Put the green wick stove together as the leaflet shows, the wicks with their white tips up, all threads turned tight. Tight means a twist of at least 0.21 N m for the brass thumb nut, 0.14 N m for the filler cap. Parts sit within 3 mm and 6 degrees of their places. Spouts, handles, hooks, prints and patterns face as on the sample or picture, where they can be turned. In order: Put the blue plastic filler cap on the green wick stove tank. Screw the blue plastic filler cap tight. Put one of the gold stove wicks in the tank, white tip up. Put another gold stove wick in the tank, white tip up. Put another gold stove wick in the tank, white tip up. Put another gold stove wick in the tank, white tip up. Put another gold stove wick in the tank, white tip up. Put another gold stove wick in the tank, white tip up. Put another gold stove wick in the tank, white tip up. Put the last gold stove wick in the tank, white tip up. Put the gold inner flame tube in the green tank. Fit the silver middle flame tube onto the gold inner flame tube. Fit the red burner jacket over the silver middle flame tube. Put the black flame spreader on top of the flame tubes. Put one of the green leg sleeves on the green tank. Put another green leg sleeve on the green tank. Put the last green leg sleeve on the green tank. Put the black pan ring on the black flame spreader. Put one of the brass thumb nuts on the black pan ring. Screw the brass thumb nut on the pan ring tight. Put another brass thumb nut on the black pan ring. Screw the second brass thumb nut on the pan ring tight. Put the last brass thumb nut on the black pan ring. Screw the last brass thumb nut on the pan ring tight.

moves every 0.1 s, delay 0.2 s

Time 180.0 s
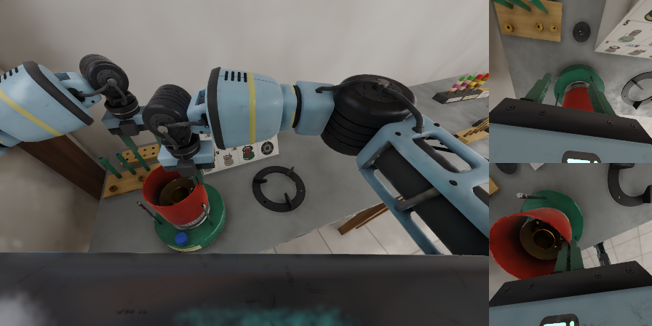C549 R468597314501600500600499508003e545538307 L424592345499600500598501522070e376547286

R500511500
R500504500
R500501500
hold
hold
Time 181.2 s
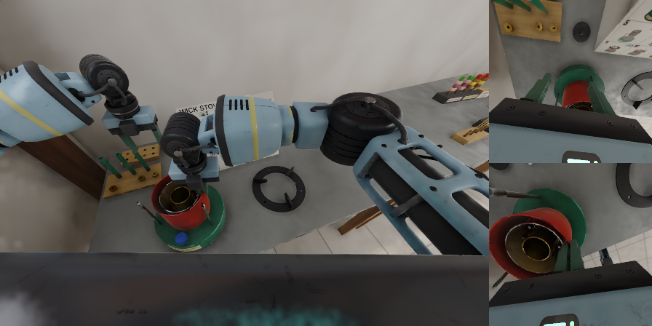C549 R468607313499600501600501508003e546544307 L424592345499600500598501522070e376547286

hold
hold
R500500500500500501500
hold
R500499500
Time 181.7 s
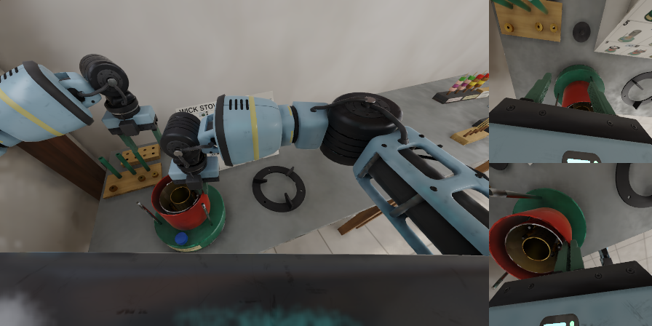C549 R469607313499600501600501508003e546544307 L424592345499600500598501522070e376547286

hold
R500497500
R500497500
R500497500
hold
hold
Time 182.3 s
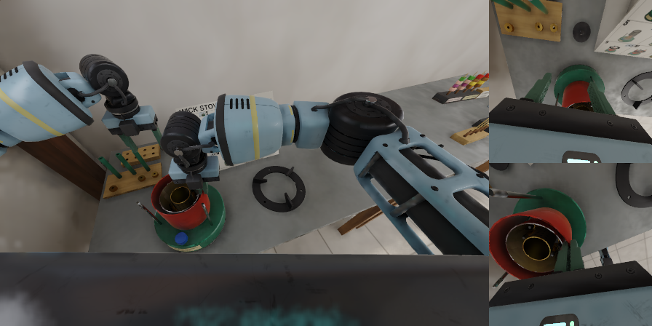C549 R469607313498600501600501508003e547544307 L424592345499600500598501522070e376547286

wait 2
R500500499
R499501499
R499503499
R500504499
R500505500
R500499500
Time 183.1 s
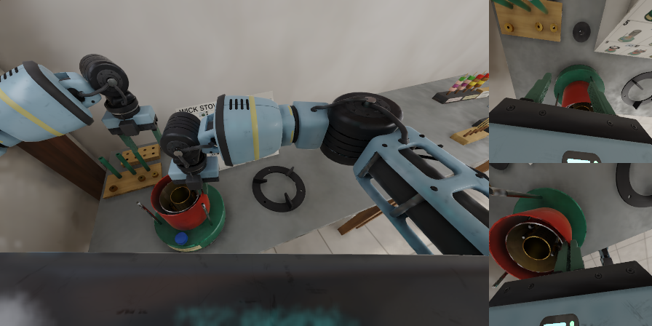C549 R468607313498600501600501508003e546544307 L424592345499600500598501522070e376547286

hold
hold
hold
hold
hold
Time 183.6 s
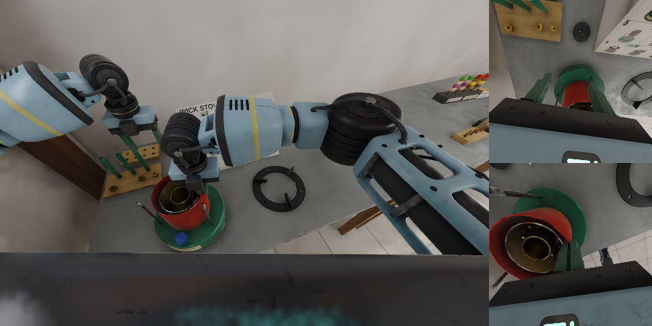C549 R468607313498600501600501508003e546544307 L424592345499600500598501522070e376547286

R500500500
R500502500
R500503500
R500503500
R499503500
R499503500
R500502500
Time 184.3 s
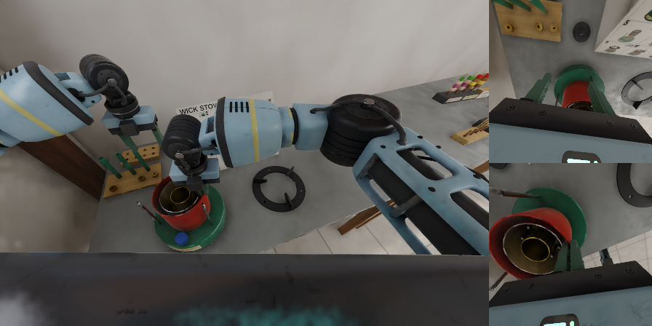C549 R469609313498600501600501508003e546545307 L424592345499600500598501522070e376547286

R500502500
R500503500
R500504500
hold
R500503499
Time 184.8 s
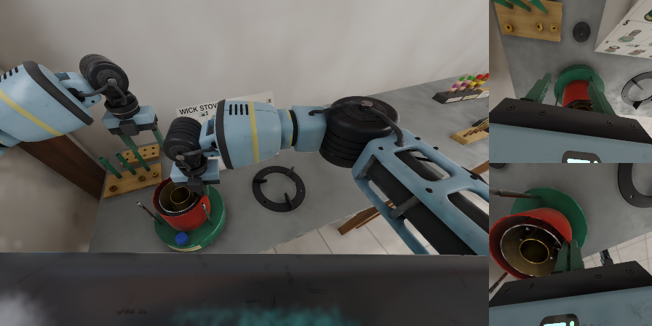C549 R468610313498600501600502508003e546546307 L424592345499600500598501522070e376547286

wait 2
R499503500
R500502500
R501502499
R502503499
hold
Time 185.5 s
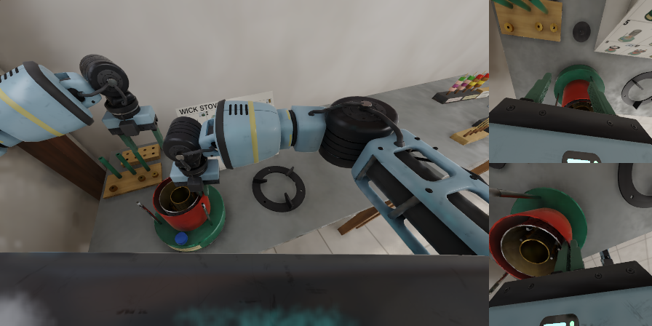C549 R468610313498600501600502508003e546546307 L424592345499600500598501522070e376547286

hold
R500502498
R499503497
R498503498
hold
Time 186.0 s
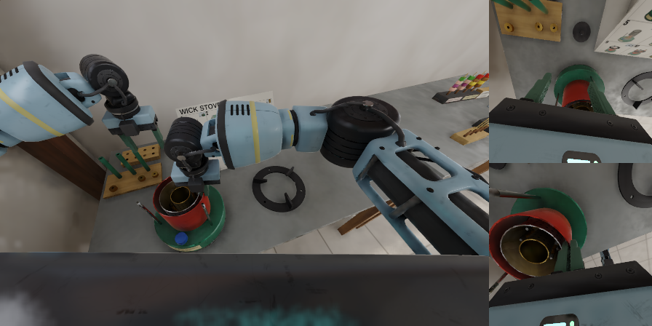C549 R469610313498600502600502508003e547546307 L424592345499600500598501522070e376547286

R498503498
R498502499
hold
R498503499
R498503500
R499502501
hold
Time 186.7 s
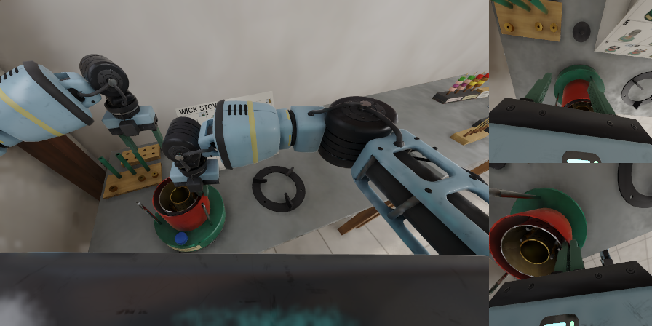C549 R468610313499600501600501508003e546546307 L424592345499600500598501522070e376547286

R500503501
R501503502
R502503502
R502503501
R502503501
R502502500
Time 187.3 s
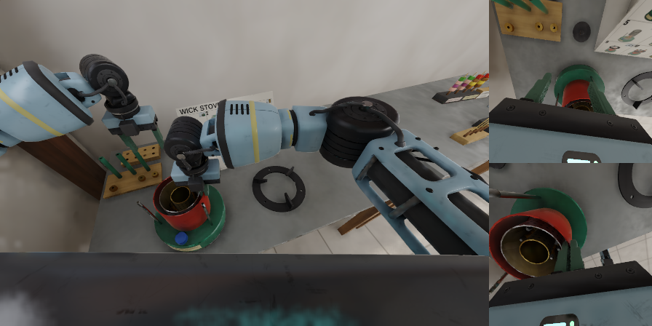C549 R469610314498600501600502508003e546546308 L424592345499600500598501522070e376547286

R502503499
hold
R500503498
R500503497
R500503497
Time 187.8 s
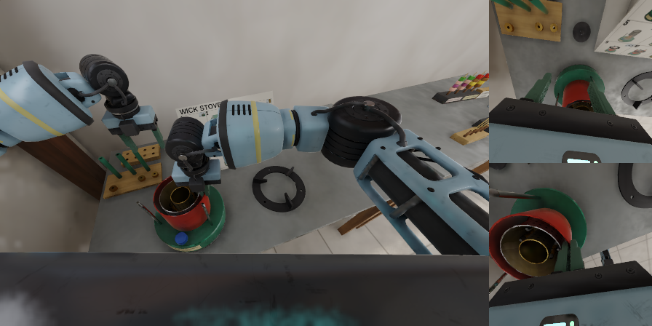C549 R469610313497600501600502508003e547546308 L424592345499600500598501522070e376547286

R499503497
R498503496
R498503496
R497503496
R497503497
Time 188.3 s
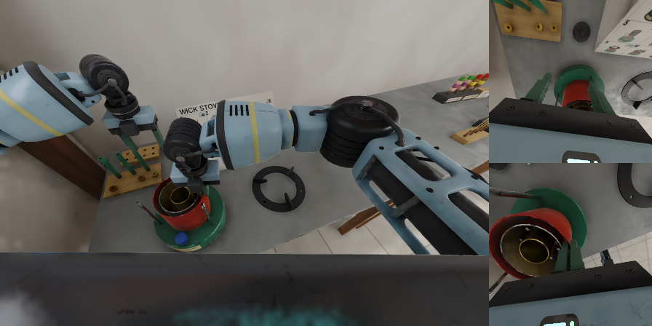C549 R468610313498600502600502508003e546545307 L424592345499600500598501522070e376547286

R496503497
hold
R495502498
hold
R494502499
R495502500
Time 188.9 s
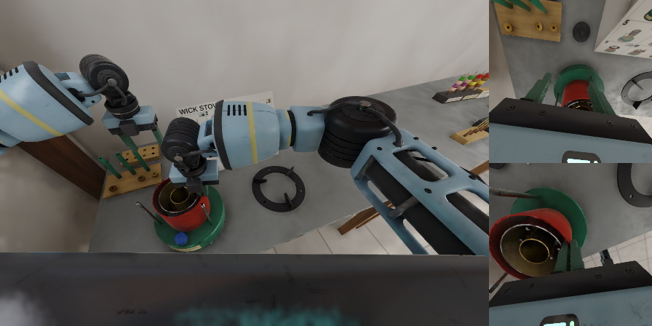C549 R468610313499600501600501508003e545546307 L424592345499600500598501522070e376547286

R496503500
R498503500
R499502499
R500502499
R498502500
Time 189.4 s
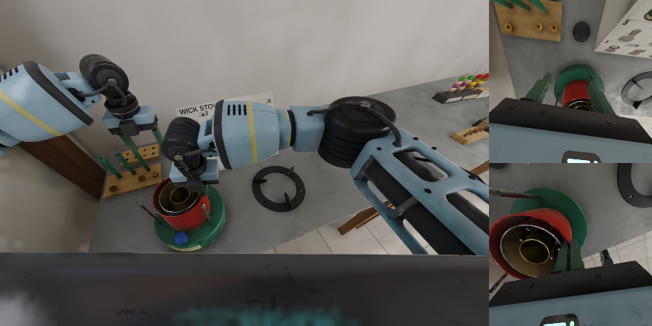C549 R468610313499600501600501508003e545546307 L424592345499600500598501522070e376547286

R498503500500501501500
R499503500
hold
hold
R500503500
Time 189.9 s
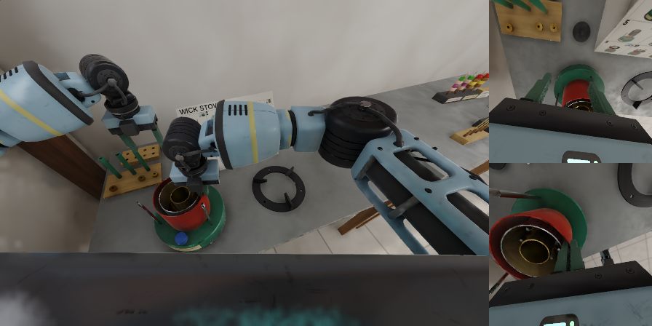C549 R468610313498600501600501507003e546546307 L424592345499600500598501522070e376547286

hold
R501502500
hold
R500503500
R500503501
hold
R501503502
R502503503
hold
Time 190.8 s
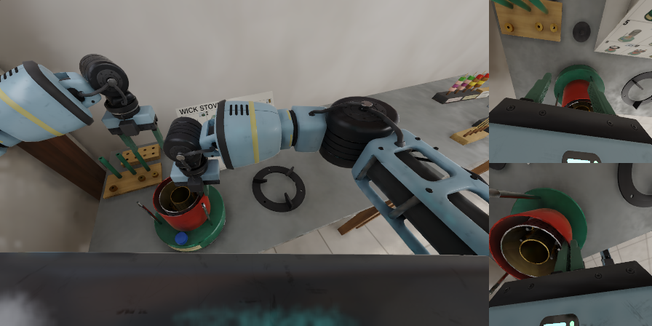C549 R468610313498600501600502507003e546546308 L424592345499600500598501522070e376547286

R502503503500500500500
hold
R503503502
hold
R503503501
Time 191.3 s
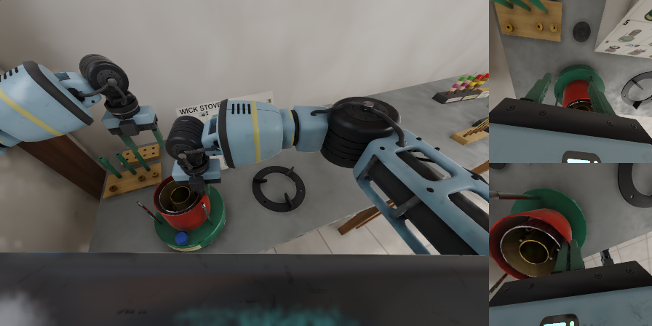C549 R469610314498600500600502508003e547546308 L424592345499600500598501522070e376547286

R503503501
R503503500
R503503499
R504503499
R503504499
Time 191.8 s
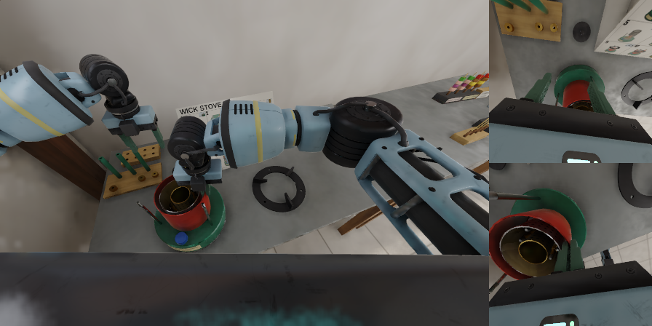C549 R470610314497600501600503508003e548546308 L424592345499600500598501522070e376547286

R503503498
R502503497
R502504497
R502504497
R501503496
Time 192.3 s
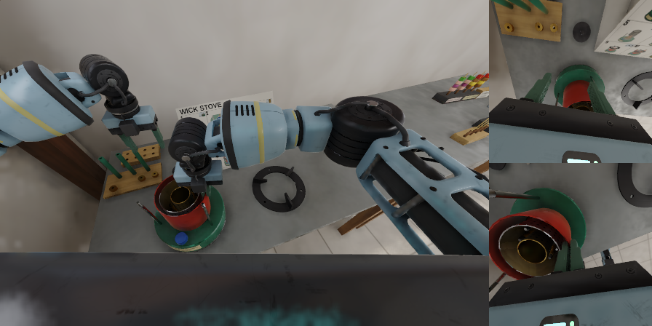C549 R470610313497600502600503507003e549546308 L424592345499600500598501522070e376547286

R501504496
R500504496
R500503496
R499503496
R498503496
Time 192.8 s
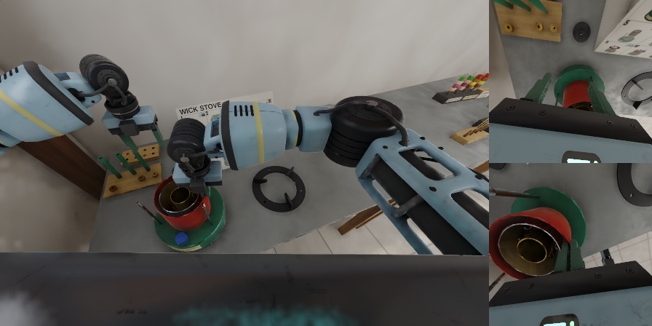C549 R470610313497600502600503507003e548546308 L424592345499600500598501522070e376547286

R498504496
R498503496
R497503496
hold
R497503497
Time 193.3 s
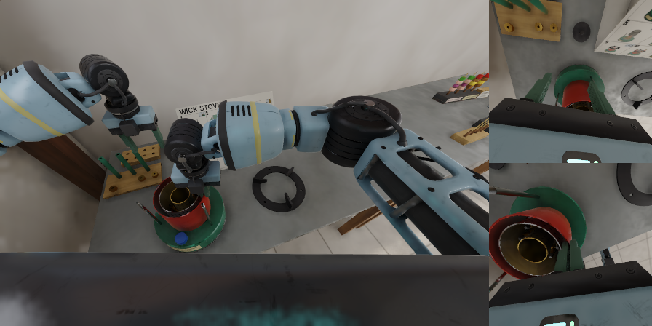C549 R469610312498600502600502507003e547546307 L424592345499600500598501522070e376547286

R497503498
R497503499
R496502499
R496502499
hold
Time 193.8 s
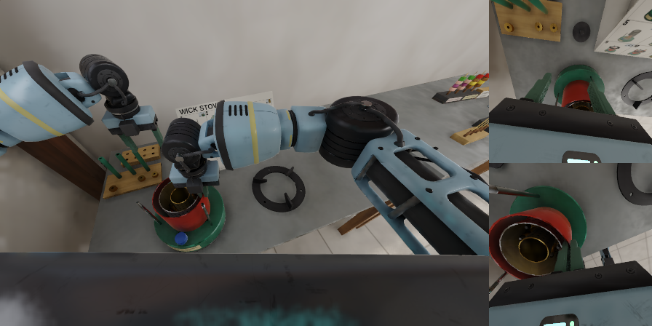C549 R468610312499600501600501507003e546546307 L424592345499600500598501522070e376547286

R496503500
R496503501
R496502501
R497502499
R498502498
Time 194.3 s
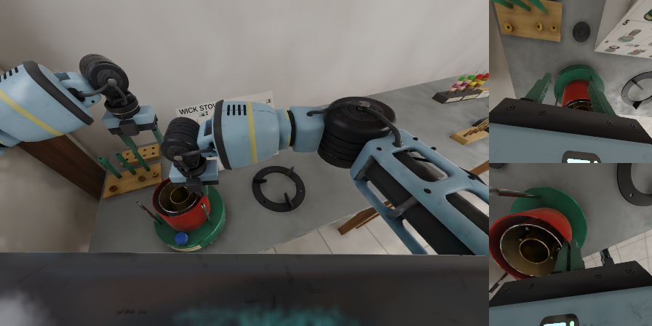C549 R468610313499600501600501507003e545546307 L424592345499600500598501522070e376547286

R498502498500500501500
R499502499500501501500
R499503499
R499503499
R500504499
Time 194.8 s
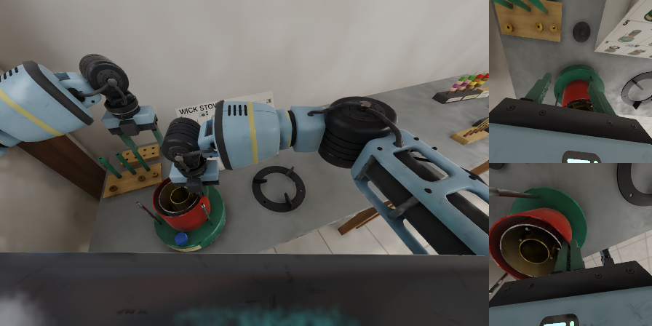C549 R468610313499600501600501506003e546546307 L424592345499600500598501522070e376547286

hold
R499503499
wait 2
R500503500
hold
R500503499
R501502499
R501503498
R500503498499500500500
R499503498
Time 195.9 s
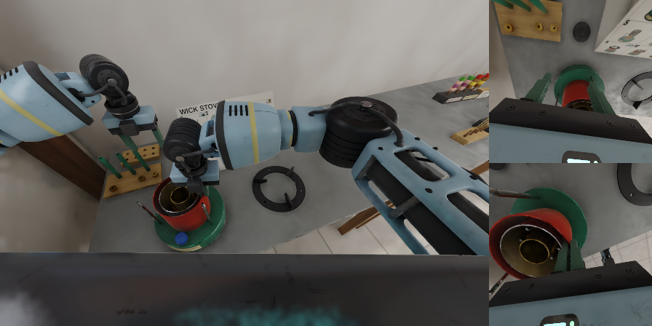C549 R468610313498600501600501506003e546546307 L424592345499600500598501522070e376547286

R498503498
R498503497
R498503498
R497503499
hold
hold
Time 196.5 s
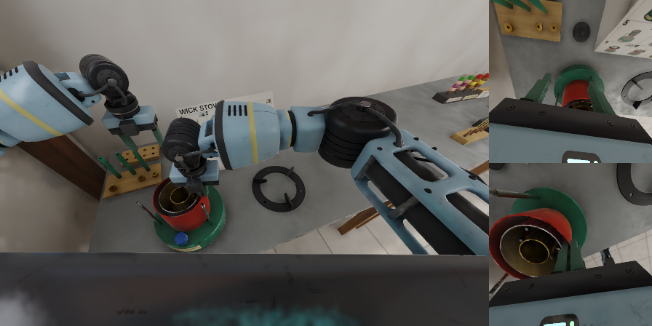C549 R468610313499600501600501506003e545546307 L424592345499600500598501522070e376547286

R497502500
R497502501
R498503502
R499503501
R499502501
R500502501
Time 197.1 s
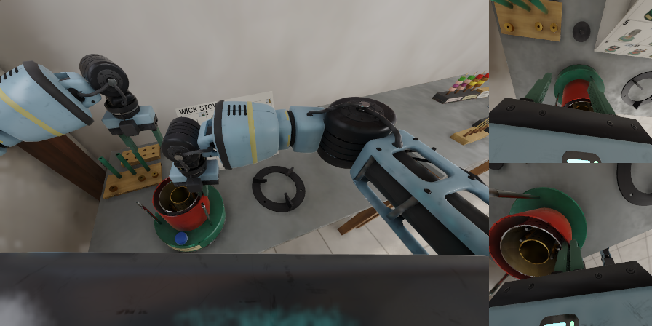C549 R468610313499600501600501506003e545546307 L424592345499600500598501522070e376547286

R501503501
R502503500
R502503499
hold
R501503498
R501503497
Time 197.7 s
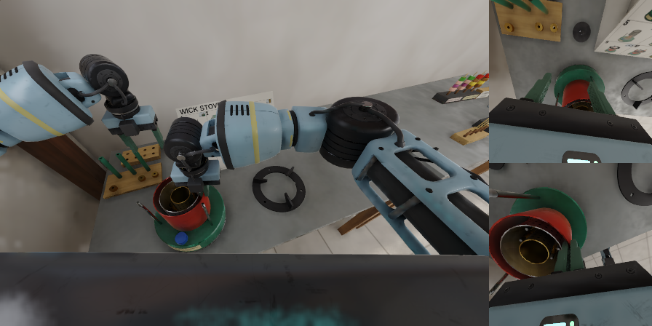C549 R469610313498600501600502506003e547546308 L424592345499600500598501522070e376547286

R501503496
R500503496
R498503496
hold
R497503495
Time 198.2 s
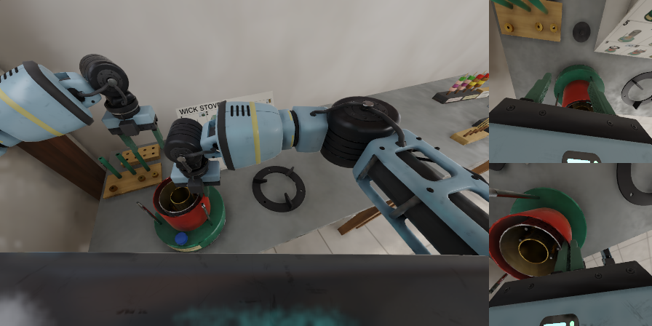C549 R469610313498600502600502506003e547546307 L424592345499600500598501522070e376547286

R497503496
R496503497
hold
R495503498
R494503498
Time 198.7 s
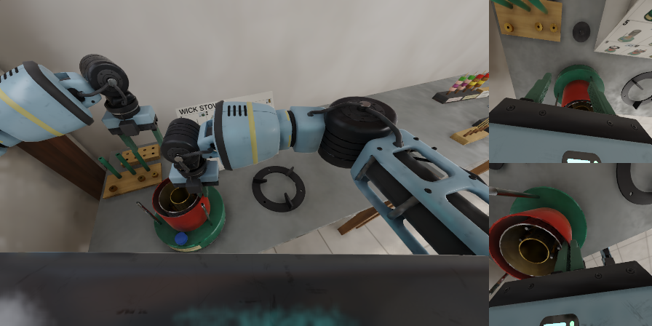C549 R468610312499600501600501506003e545546307 L424592345499600500598501522070e376547286

R494502499
hold
R496503500
R498502500500500502500
R499502500
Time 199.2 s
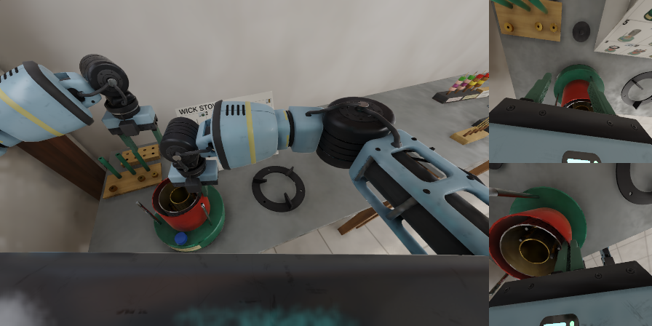C549 R468610313500600500600500506003e544546307 L424592345499600500598501522070e376547286

R500502499500501501500
R499502500
R498503500
R499503500
R499504500500499501500
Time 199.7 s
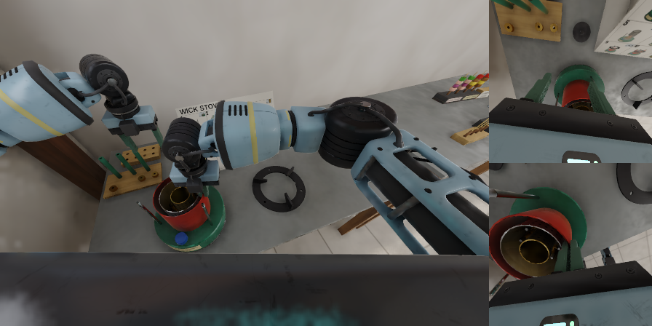C549 R468610313499600501600501505003e546546307 L424592345499600500598501522070e376547286

R500504500
R500503500
hold
hold
R500503500500501500500
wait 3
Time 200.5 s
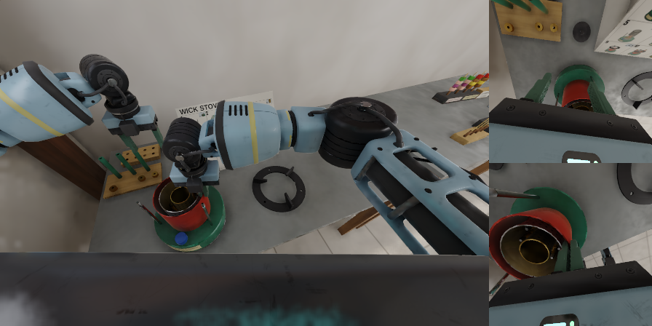C549 R468610313499600501600501505003e546546307 L424592345499600500598501522070e376547286

hold
hold
R501503501
R501503502
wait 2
L500506503500499500460
R502503501500500500510 L499514507500497500500
R503503502500500500509 L499525513500495500500
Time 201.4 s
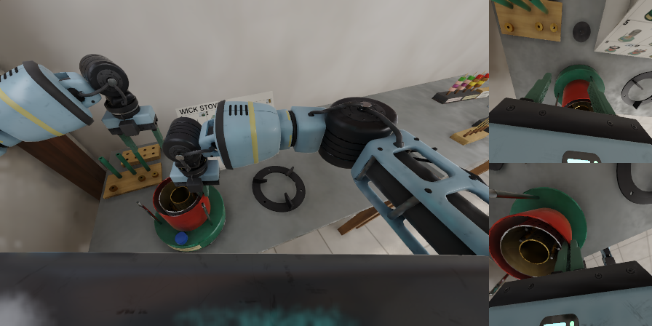C549 R468610313499600500600501505003e546546308 L424592345499600500598501522070e376547286

R502502501 L499535518500493500500
R501498500 L499543521500491500500
R500494500 L498546522501490500500
R500490500 L499547522501490500500
R501487499 L499548523501490500500
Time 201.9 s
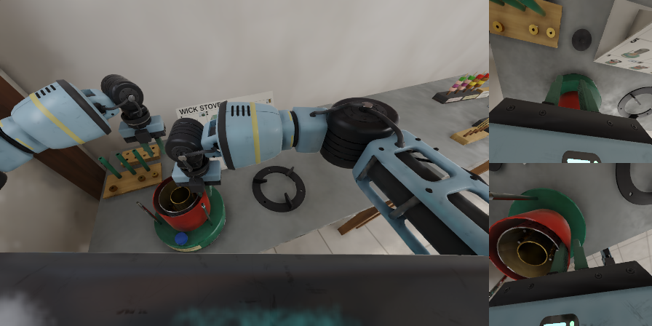C549 R469610313499600500600501505012e547546307 L424607352499600499595501532030e380554289

R505486499 L499547523501490500500
R511488497 L498544522501491500500
R524493492 L499538519501492500500
R536498487 L499530515501494500500
R546501484 L500521510501496500500
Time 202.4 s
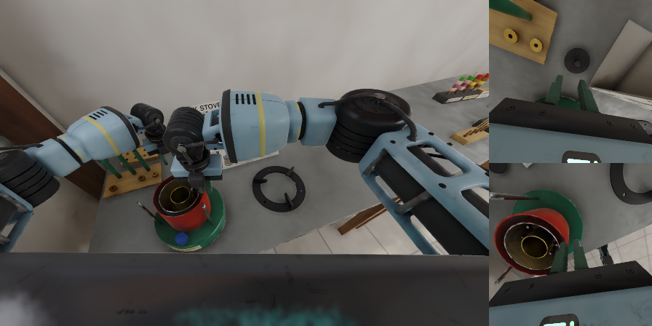C549 R472604312499600501600501505012e550542308 L423632364499600500587501549030e392564295

R550503483 L500512506501497500500
R551504483 L500505503
R552504483
R552504482
R551504482500500499500
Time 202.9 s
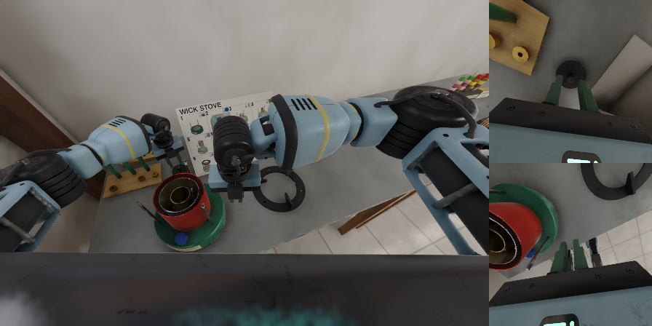C549 R496604304498600501600502505012e574542308 L423642369499600501583500555030e399569298

R550504483e548497482
R548503484e547497479
R541502486e541499479
R533503488
R522502493 L499500500
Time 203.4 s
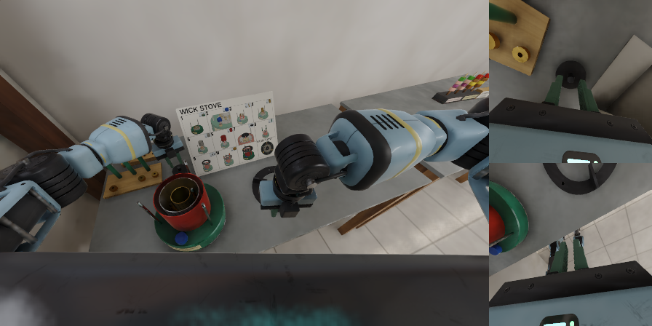C549 R523606295499600501600501505012e601542299 L423642370499600501583500555030e399569298

R513501496
R506501498
hold
R500500500
hold
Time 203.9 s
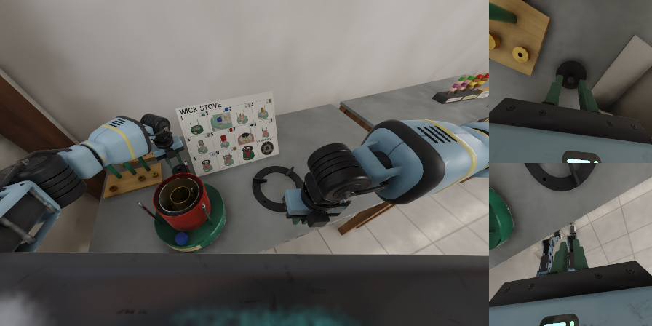C549 R534607291499600501600501505012e612542292 L423642369499600501583500555030e399569298

L501501500
L502504500
L503507499
L502511499
L501514500
L501512500
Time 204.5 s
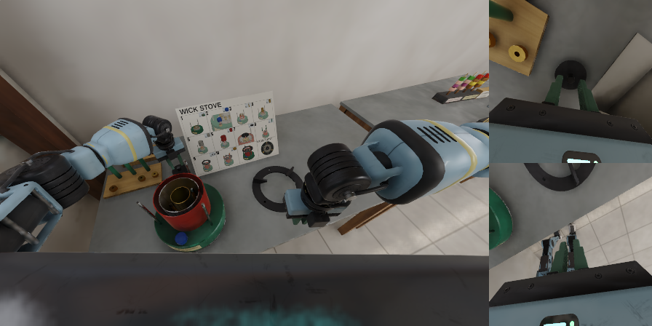C549 R534607291499600501600501505012e612542292 L424645369499600501583500555030e399570298

L501508500
L500504500
hold
hold
L500500500500500500478
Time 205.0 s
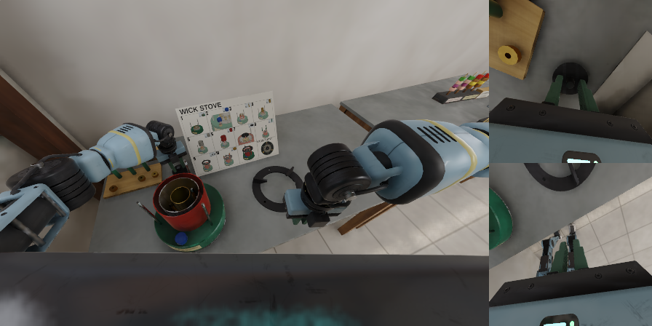C549 R534607291499600501600501505012e612542292 L424649369499600501583500555030e402572298

hold
hold
hold
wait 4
L500494500
L500486500
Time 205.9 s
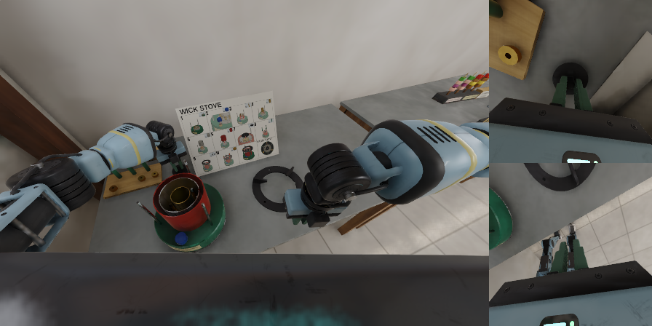C549 R534607291499600501600501505012e612542292 L424649369499600501583500555015e402572298

L500472500
L500461497499500500500
L499453494
L499452488
L498456480
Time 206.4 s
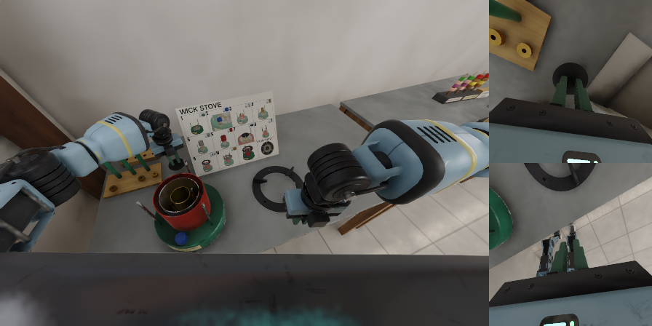C549 R534607291499600501600501505012e612542292 L424635368499600501583500555015e397567298

L497462473
L499468465499499500500e471484481
L503471459
L508472457499499500500
L513472457
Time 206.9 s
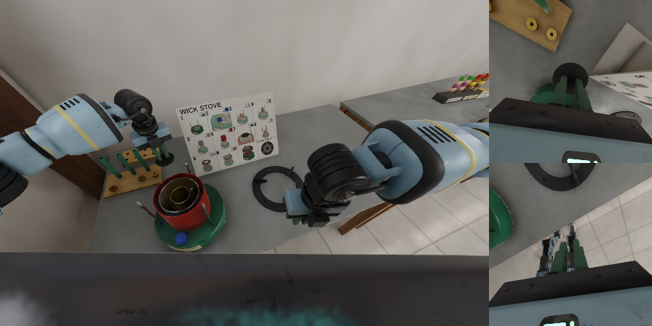C549 R534607291499600501600501505012e612542292 L423614354499600501583501556015e383557290

L516472459499499500500
L519472460
L522472461499499500500
L524472463499498500500
L526472467
